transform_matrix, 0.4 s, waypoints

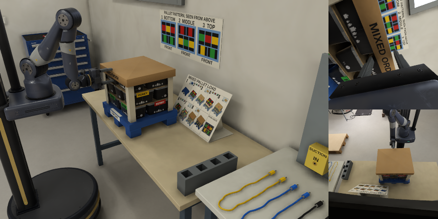R 446 -131 341, 99 10 0, 0 0 100, 60. Base. Camera 11 -1602 841, 42 79 -44, 88 -48 -2
matrix: -0.104 -0.004 0.995 0.446 0.995 0.002 0.104 -0.131 -0.003 1.000 0.004 0.341; gripper: 0.060
base: 0.000 0.000 0.000

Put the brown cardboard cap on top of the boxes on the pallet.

matrix: -0.104 -0.005 0.995 0.406 0.995 0.002 0.104 -0.136 -0.003 1.000 0.005 0.344; gripper: 0.098
